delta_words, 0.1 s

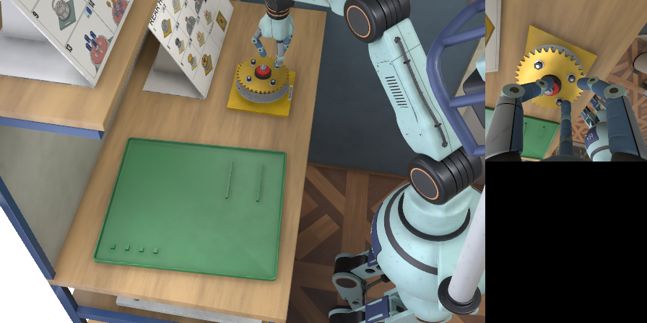R 101 1126 1202, 0 100 1, 95 1 -30, 42, tips 0 -30 146, 25 14 146, -25 14 146. Base. Camera 1255, 1 81 59, 100 -1 0

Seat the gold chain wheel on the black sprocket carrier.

R left 18 up 5 near 11 ccw 1 open 3t500499500i501501500m498501500 B500500500
